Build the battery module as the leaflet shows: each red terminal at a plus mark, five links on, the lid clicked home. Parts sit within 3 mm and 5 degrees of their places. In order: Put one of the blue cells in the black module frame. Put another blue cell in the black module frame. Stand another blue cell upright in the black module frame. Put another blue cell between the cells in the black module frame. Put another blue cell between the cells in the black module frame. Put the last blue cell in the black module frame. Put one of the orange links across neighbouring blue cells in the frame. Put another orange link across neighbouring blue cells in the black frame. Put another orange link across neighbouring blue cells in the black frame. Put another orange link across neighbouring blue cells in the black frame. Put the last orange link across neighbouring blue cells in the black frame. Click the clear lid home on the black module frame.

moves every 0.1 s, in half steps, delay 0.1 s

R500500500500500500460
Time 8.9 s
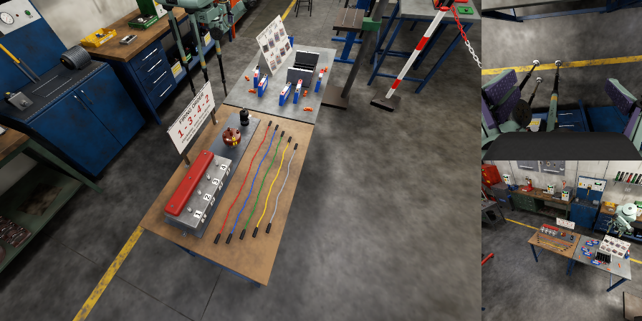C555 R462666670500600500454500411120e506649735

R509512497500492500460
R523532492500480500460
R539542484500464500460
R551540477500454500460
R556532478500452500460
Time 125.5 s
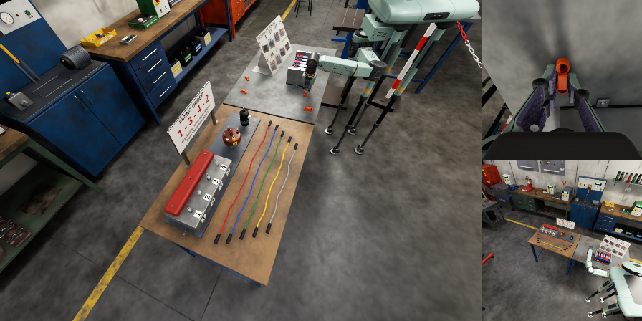C555 R602733555506599513409500541016e687683528

R499488498
R499476496
R498464494
R501456496
R513442500496500501500
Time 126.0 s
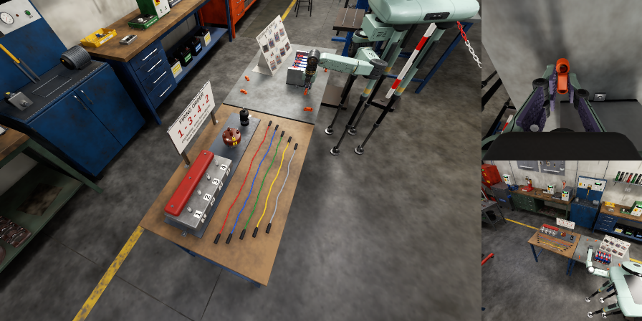C555 R602729554506599513409500541015e687681529

R527430503492500503500
R540416516492498503500
R546410528492498503500
R548414546492498503500
R546424564492498503500
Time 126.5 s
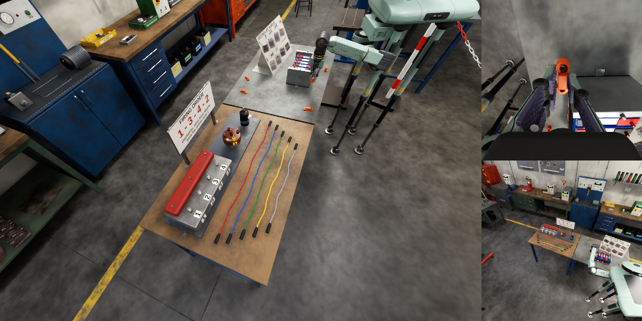C555 R611706558502600506408500540015e693670531

R538442582492498503500
R530458596494498502500
R514482599498498501500e468478511
R499500598500498500500e443496506
R485516584e431508503
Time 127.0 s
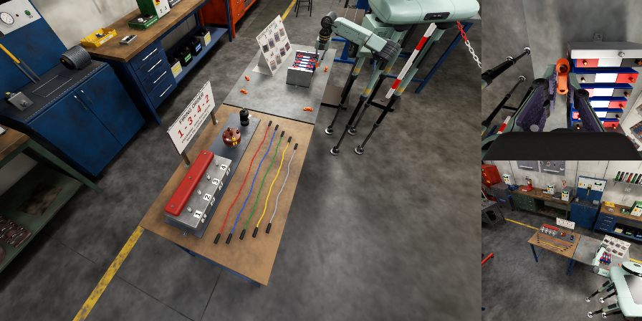C555 R619694582500600499408500538015e693658535

R476524564e438510505
R475522543502498499500e446514504
R478518527e460514501
R486512514
hold
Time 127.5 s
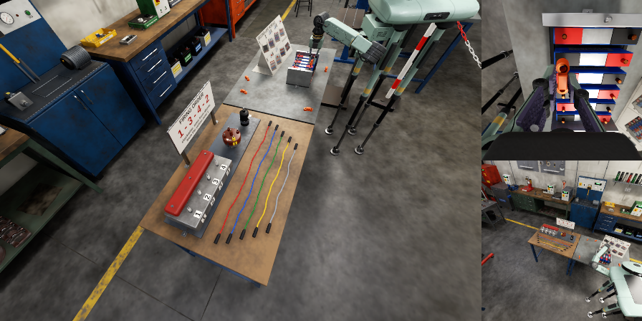C555 R613699595500600500407500537015e678661536

hold
hold
R500512500513500495500
R501526502526500489500
R500526500520500491500
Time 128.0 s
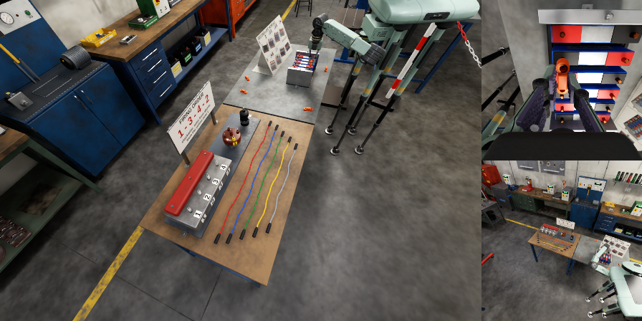C555 R613702596502600506407500537015e677663536

R500520500
R500516500
R500514500
R500514500
R500512500
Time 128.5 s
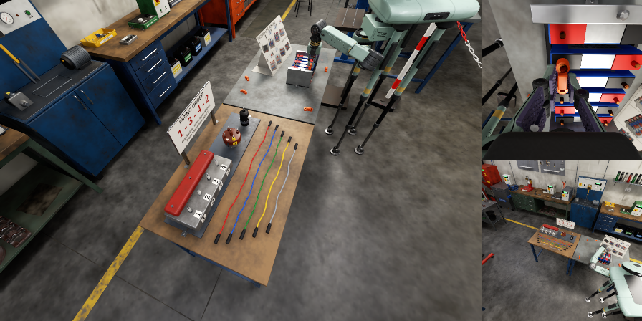C555 R613707596505599512407500537015e677669533

hold
R500502500
hold
hold
R500500500500500500512
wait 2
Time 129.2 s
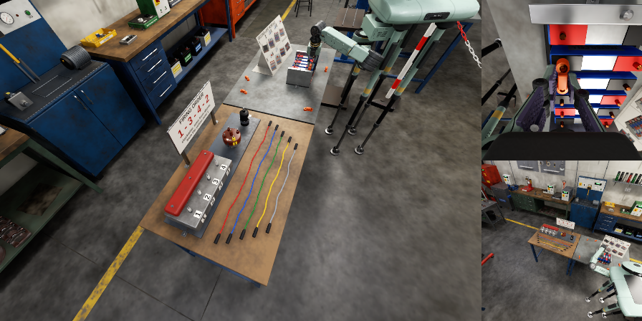C555 R613708596505599513407500537018e677670533

hold
hold
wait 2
R500474500
R500452494500498500500
R494450464496486501500
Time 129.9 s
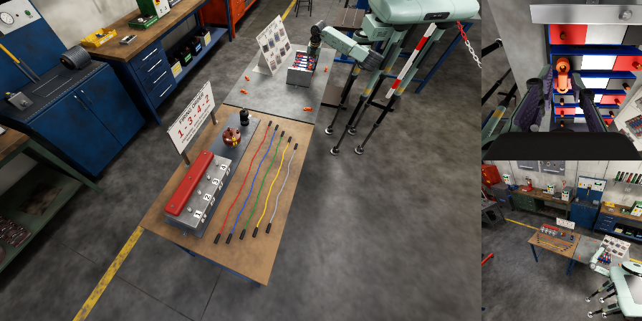C555 R613707596505599512407500537028e677669533

R486458426492470503508
R482470396492454501500e551476499
R478482378492440501500e553476500
R478496374490428501500
R478506372489422500500
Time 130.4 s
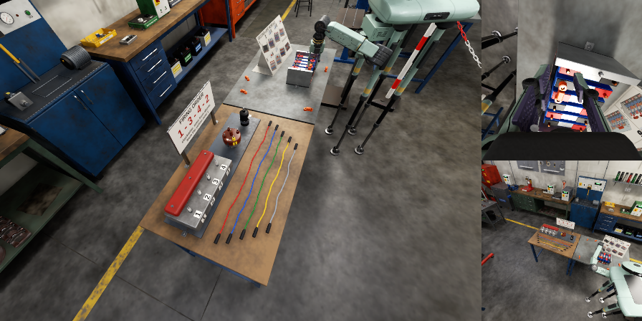C555 R609696575501600508400501505036e687663534

R476516375491420499500
R477524376490418497500e506500500
R480534380493416498500
R478546380496416499500
R480558390498424501500
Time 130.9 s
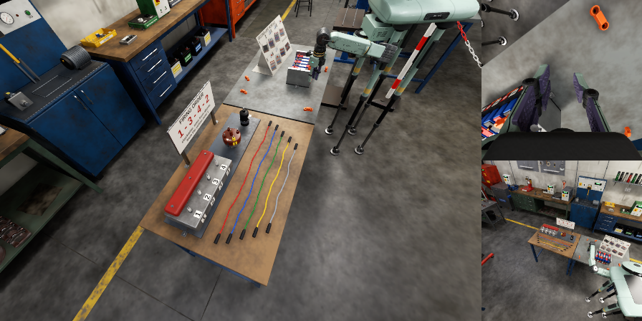C555 R604700540500600501425501434036e691661534

R481568400498432501500
R484574421498444501500
R488572443498458501500
R492560465498474501500
R494546479498484501500
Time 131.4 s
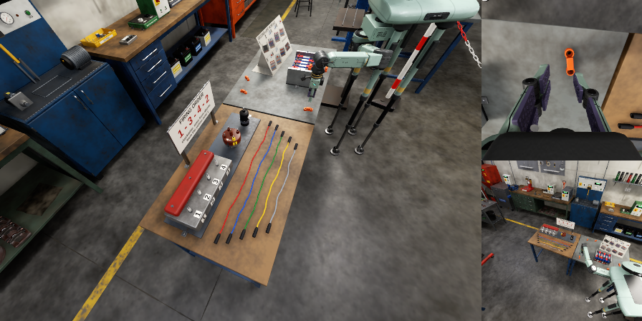C555 R600718516500600501473501404036e688668532

R497526492498492501500
hold
R500500500
hold
R500502500
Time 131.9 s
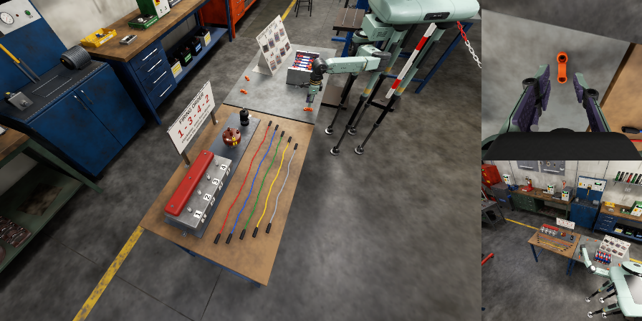C555 R599724513500600500480500402036e688671531

R503516501
R503530501
R503536501
R500536500500500500494
R500528500
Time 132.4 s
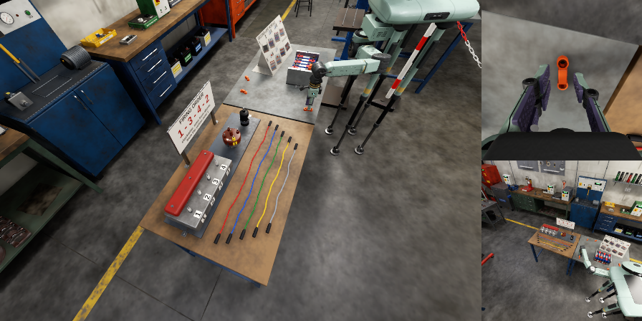C555 R600730514500600500480500402036e689673530

R500520500
R500510500
R500504500
hold
R500500500500500500478
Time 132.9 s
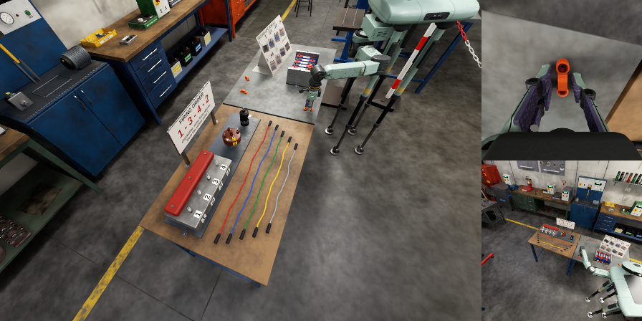C555 R600734514500600500480500402030e689675530

hold
hold
hold
hold
hold
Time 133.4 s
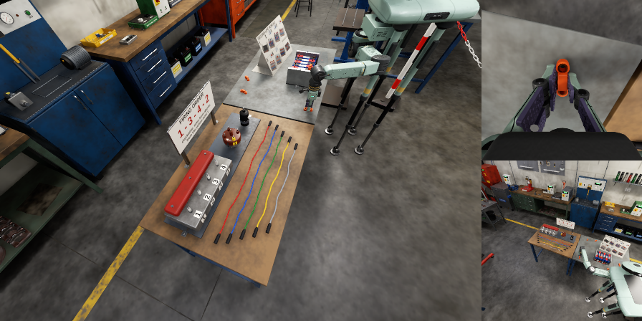C555 R600734514500600500480500402016e689675530

hold
hold
R500468506500506500500
R504432518500512500500
R510410539500524500500
R513404561500538500500
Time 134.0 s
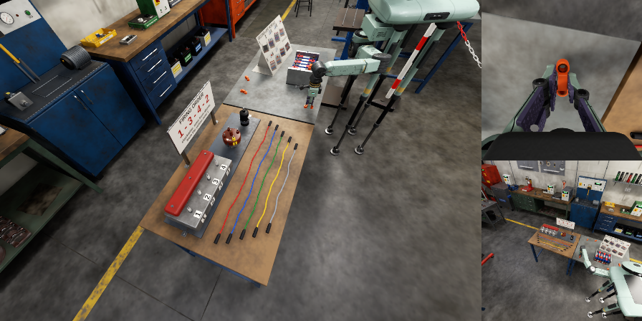C555 R600727515500600499476499403015e689672530

R519408582502548499500
R522420598502554499500
R524436608501560497500
R525448617501566497500
R525460618502566499500
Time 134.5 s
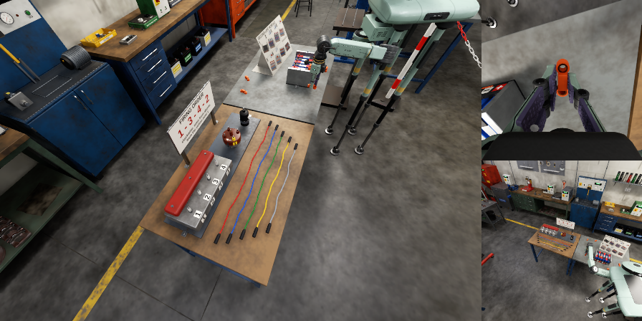C555 R605704539499600499435499424015e694661534

R527468624502568499500
R528476626502570499500
R528484626501568497500
R529490630501568497500
R529496628502562499500
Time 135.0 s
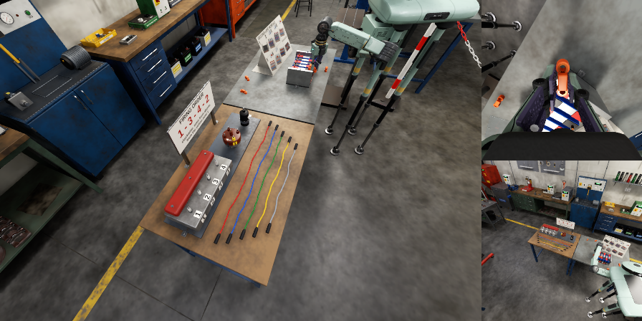C555 R612696572499600499403499477015e690659535

R526502627502558499500e446496511
R527508622502552499500e440490517
R522516605502540499500e443492518
R518520587504530499500e448496516
R513522567504522499500
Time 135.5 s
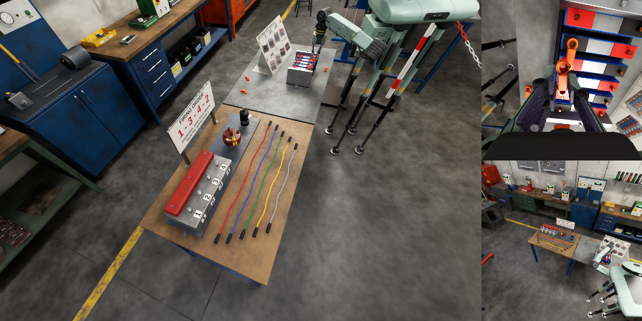C555 R618697604499600499404500527015e676657538

R510518545502514499500
R506512523
hold
R500500500
hold
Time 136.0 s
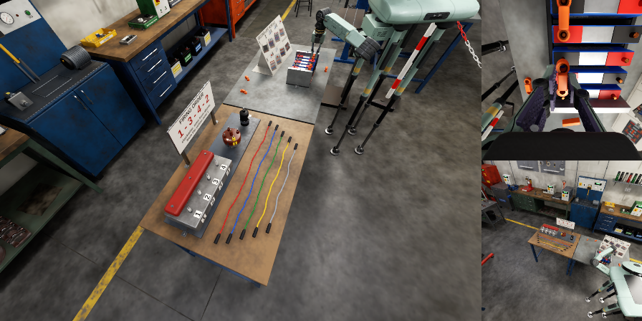C555 R621701615500600500407500538015e669657540

R500502500
R498514501
R498524501
R498524501
R500520500
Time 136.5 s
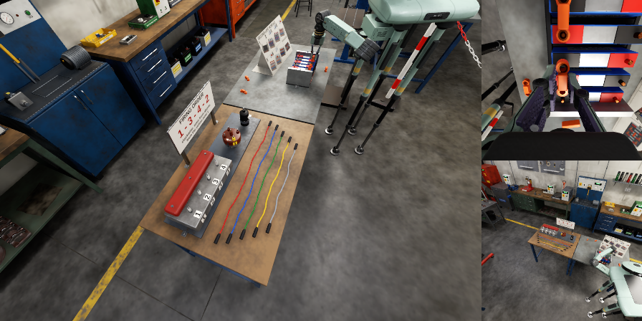C555 R620704615500600500407500538015e669658540

R500516500
R500514500
R500514500
R500512500
R500506500
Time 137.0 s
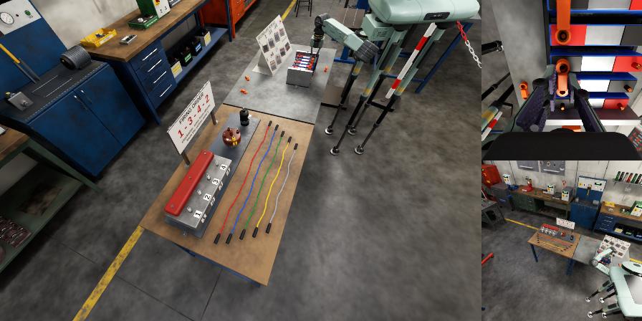C555 R620708615500600500407500538015e668660539

hold
hold
R500502500500500500512
R500500500
hold
hold
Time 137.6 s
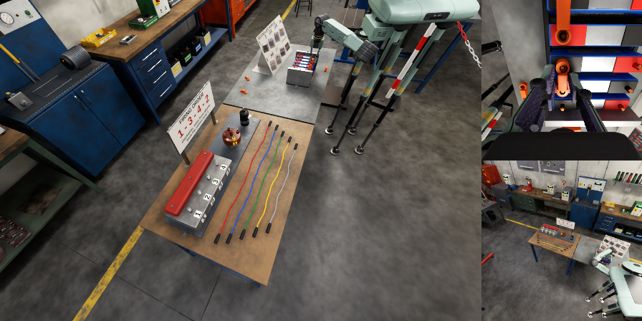C555 R620709615500600500407500538024e668660539

hold
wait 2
R500474500
R494452502500498500500
R467444510500482500500e474478522
R437450520500464500508e449478535
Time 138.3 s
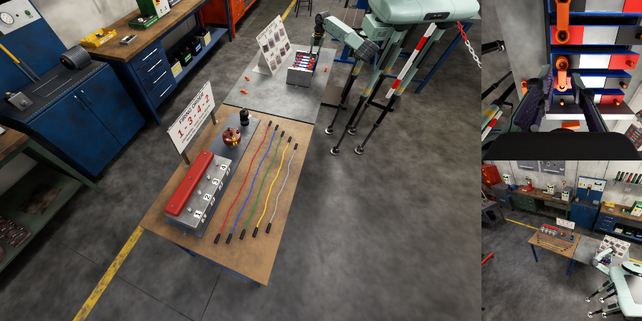C555 R620703615500600500407500537028e668658540

R409468530500444500500e425486546
R391482535500426500500e416488556
R388498536500418500500e416498557
R389512535501416502500e425504557
R397532533499418503500e427520552
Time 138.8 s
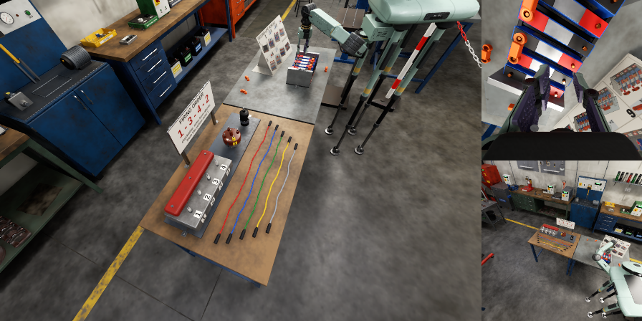C555 R595695622501600500402501482036e649655553

R408550529499422503500e439524543
R439570520501434502500
R473578508501450502500
R494568502501468502500
R500550500501480502500e496526489
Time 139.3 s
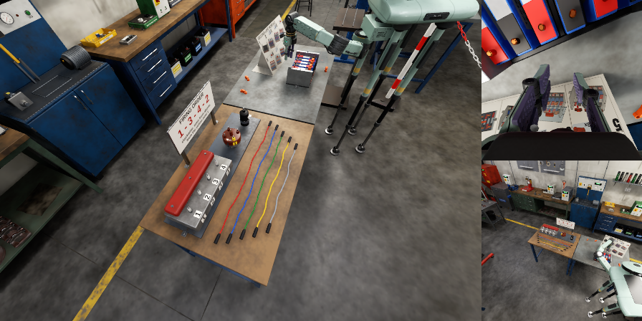C555 R576710628501600500433501426036e635660562

R500526500501490502500e497522491
Re500510494
hold
R502500499
hold
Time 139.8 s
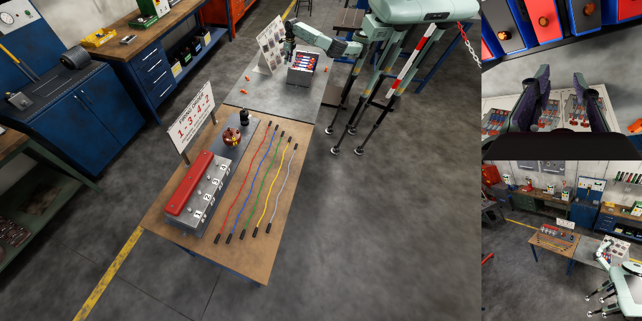C555 R576716628500600500440500420036e635664560

B501503500
B504508500
B508513500
B512519500
B514524500
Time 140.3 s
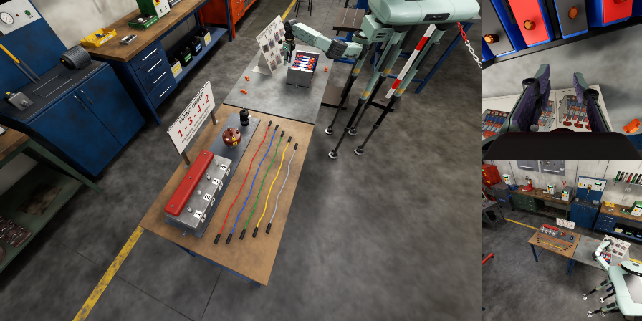C555 R574716624500600500440500420036e633664557

B517528500
B519531500
B521535499
B522538499
B524540500
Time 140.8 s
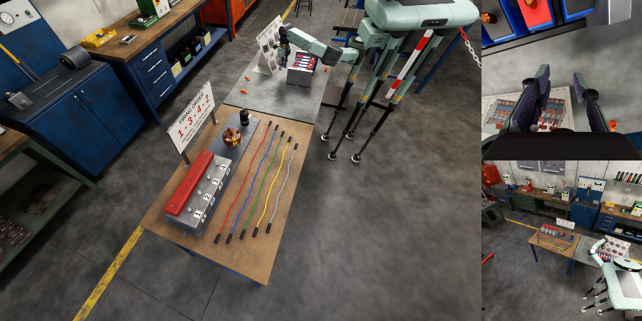C555 R564716610500600500440500420036e623664541

B525542500
R497502499 B525542500
B525542499
B525541499
B524539500
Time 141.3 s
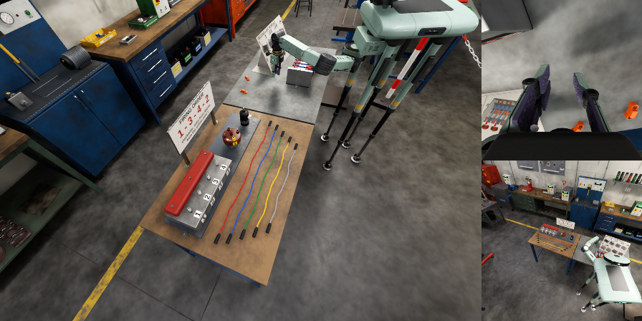C555 R548716586500600500440500420036e608664520

B522537500
B521534500
B519532500
B516527500
B513522499
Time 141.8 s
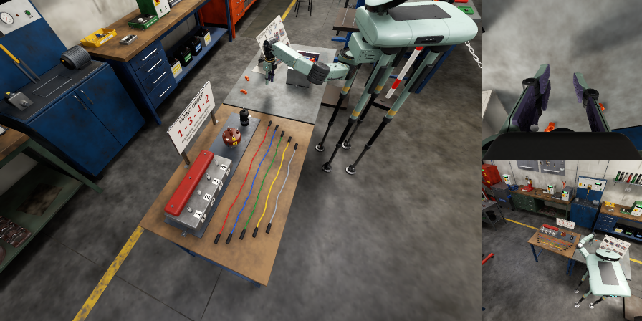C555 R536717567500600500440500420036e596664500

B510517499
B507512500
B504507500
hold
hold
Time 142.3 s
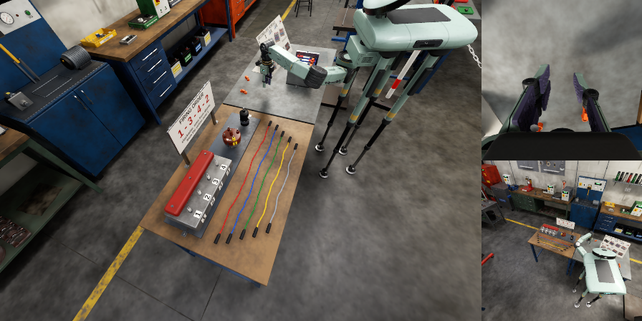C555 R532717560500600500440500420036e590664492

hold
hold
hold
R472500506
R441500515
R414504520
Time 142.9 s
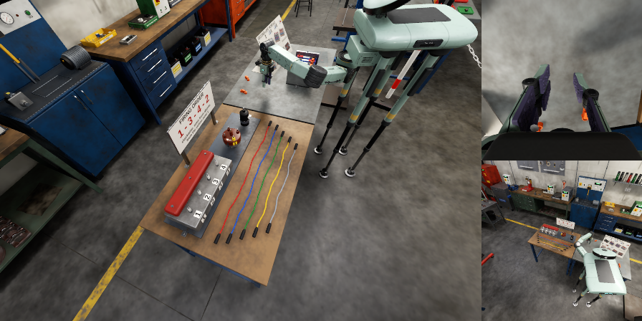C555 R530716561500600500440500420036e589664493

R400506523
R394510525
R401516525
R414520520
R428524517
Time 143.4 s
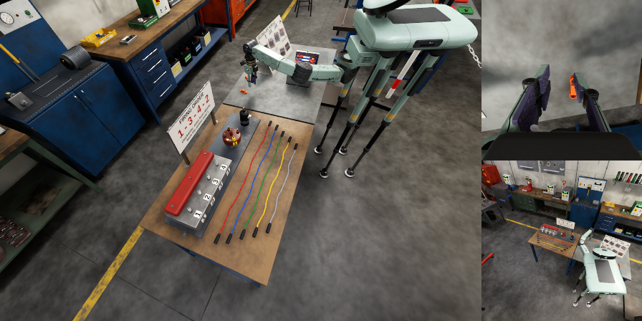C555 R504718567501600500440501420036e575669512

R449524512
R467524508
R482514502
R494506500499500503500
hold
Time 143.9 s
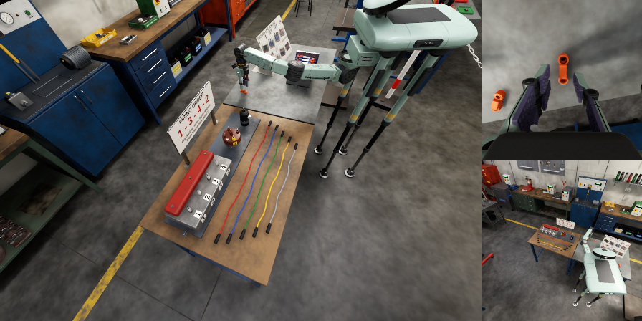C555 R492724570501600500440501420036e569674524

hold
R500514500
R500530500
R500538500
R500536500500498500494
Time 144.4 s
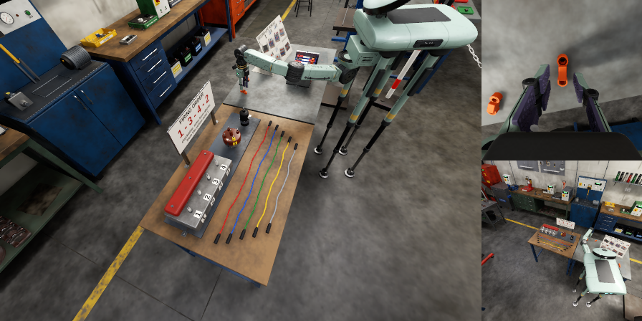C555 R491727569500600500440500420036e569675523

R500528500
R500520500
R500510500
hold
hold
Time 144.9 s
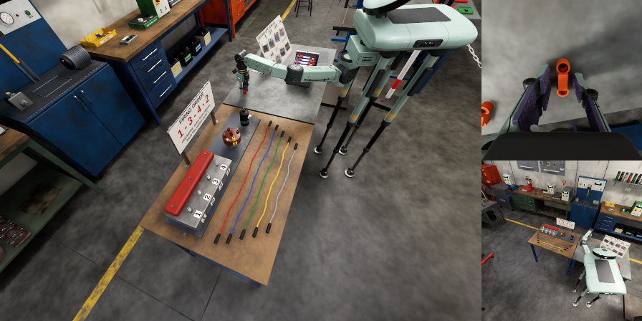C555 R491734570500600500440500420034e568678522

R500500500500502500478
hold
hold
hold
hold
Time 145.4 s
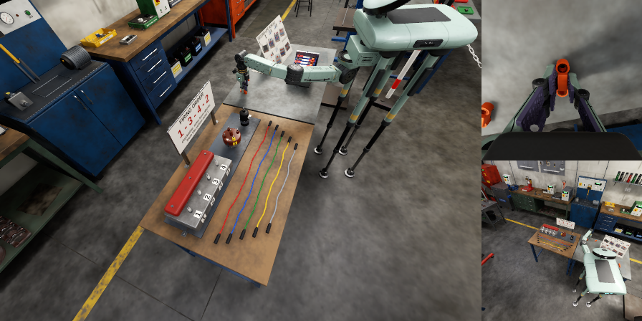C555 R491734570500600500440500420016e568678522

hold
hold
hold
R504468501500502500500
R514436503500508500500
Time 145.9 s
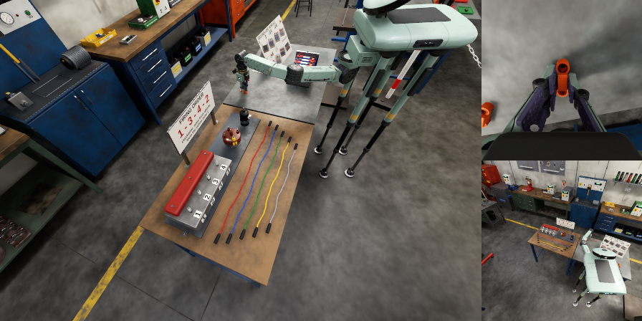C555 R492734570500600500439500420015e568678522

R533412509500518500500
R555404517500528500500
R575408520500536500500
R590418525501542497500
R602432529501546497500
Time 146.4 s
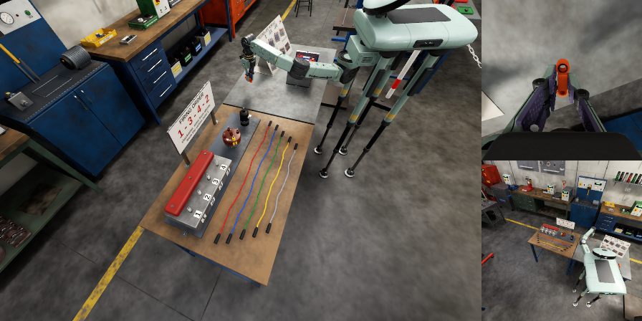C555 R502712573499600500425499434015e573666518

R606448530499548498500
R613458532499550498500
R617464535499552496500
R620474533499552496500
R620482533501552497500
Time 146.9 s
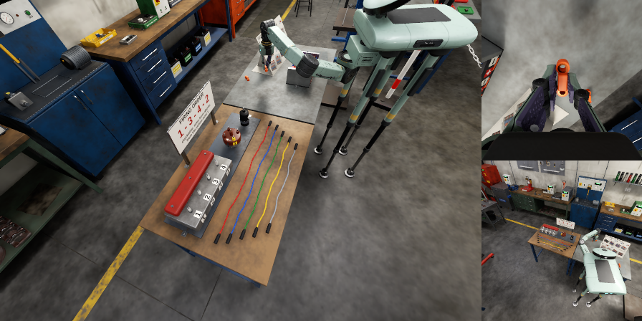C555 R532698582499600500404499474015e581658509

R620490533501550497500
R618496534499546496500
R617502537499544498500
R610508533501538497500
R597516527501530497500
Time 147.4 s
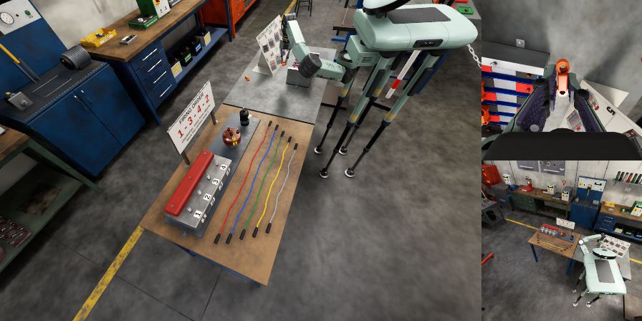C555 R564695591498600499402499519015e584656506

R580520522501522496500
R560520519501514497500
R541518515501510497500
R522512507
hold
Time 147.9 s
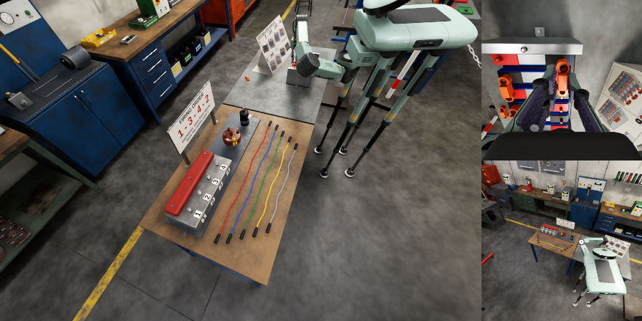C555 R584700597500600500407500538015e582657508

hold
hold
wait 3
R501500502
hold
hold
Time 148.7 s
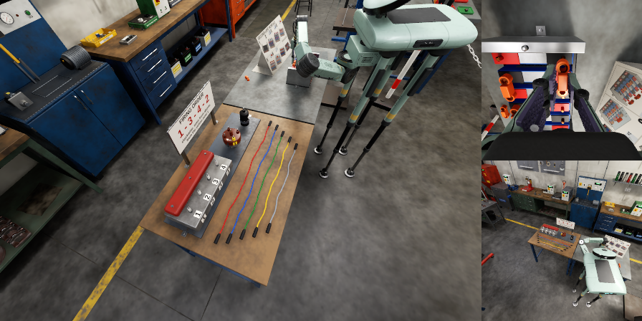C555 R584701598500600500407500537015e582657509

hold
R496514499
R494526500
R496526499
R499518498
R500514500
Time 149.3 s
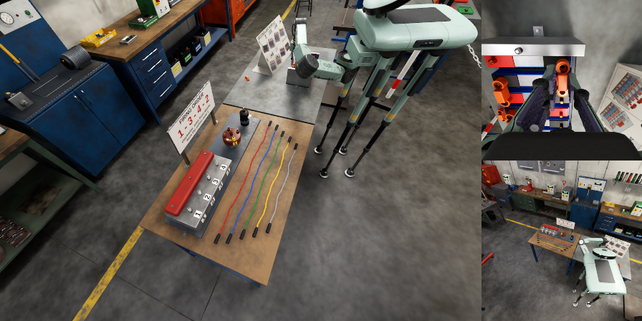C555 R583705598500600500407500537015e581659508

R500516500
R498518501
R498516501
hold
hold
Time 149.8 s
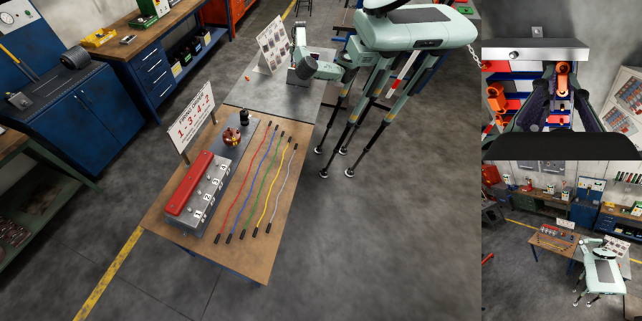C555 R583709597500600500407500538016e581661508

R499502503500500500512
R499500503
hold
hold
hold
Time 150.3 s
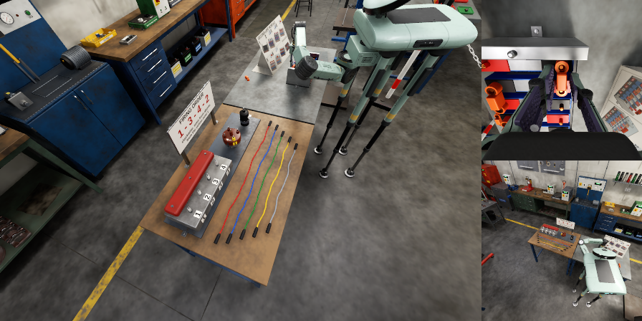C555 R583709598500600500407500538027e580661508

hold
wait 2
R500476500
R496452499500498500500
R473442503500494500500
R444440509500490500508
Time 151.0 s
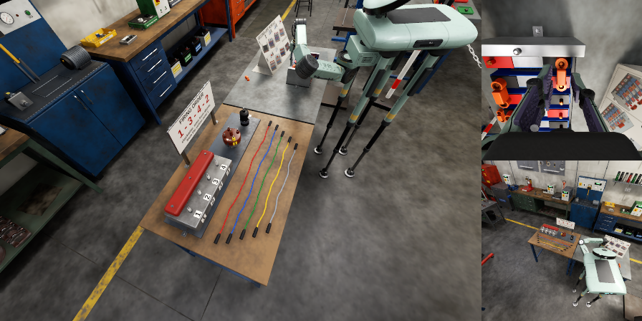C555 R583704598500600500407500537028e581659508

R412450516500476500500
R390464520500460500500
R380478522498450501500
R378490522499444503500e483492548
R376502523501442504500e469520551
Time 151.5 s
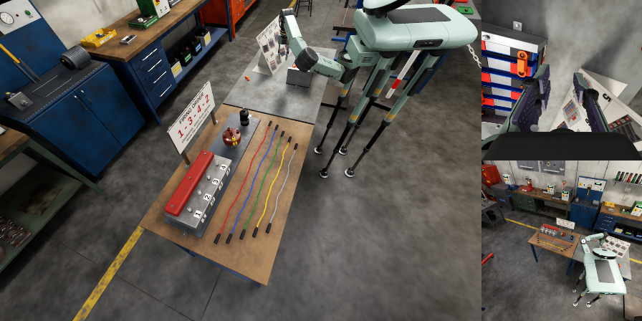C555 R559692601501600500401501510036e580653517

R376514521501442502500e468528554
R378528520501448502500e471522561
R384536520499456503500
R388546521499472504500
R392558519501486504500
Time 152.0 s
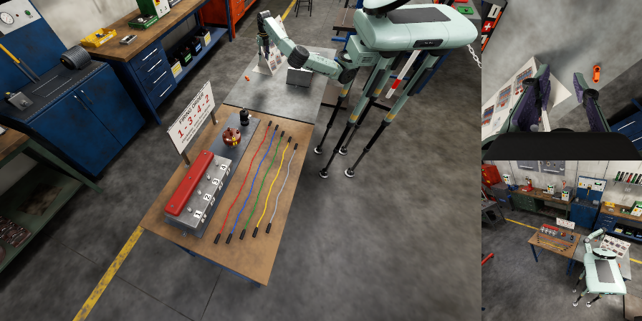C555 R526696607502600500408501462036e572658533

R402572518
R417578517e482540557
R434580513e486538545
R452574509
R470562504
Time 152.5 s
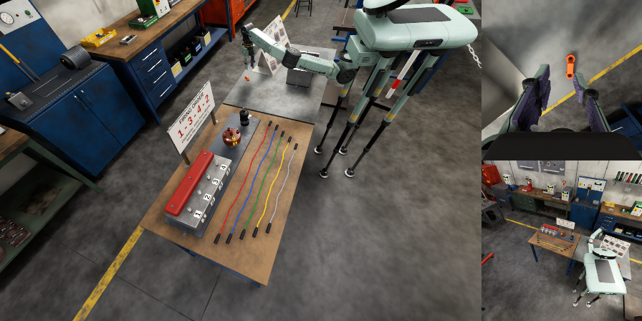C555 R503712610501600500410501456036e566669550

R482544504
R491524503
hold
hold
hold
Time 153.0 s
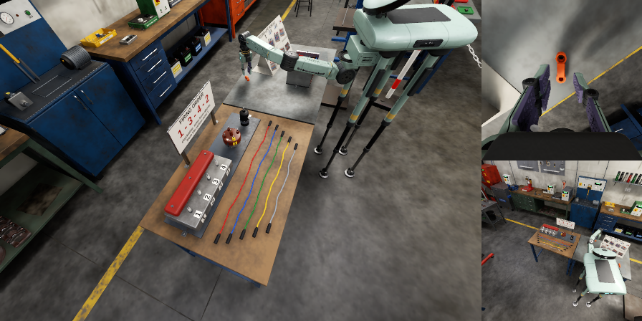C555 R497724611500600500410500456036e565675552

R503516501
R504532501
R504538501
R502536499498500501494
R500528500
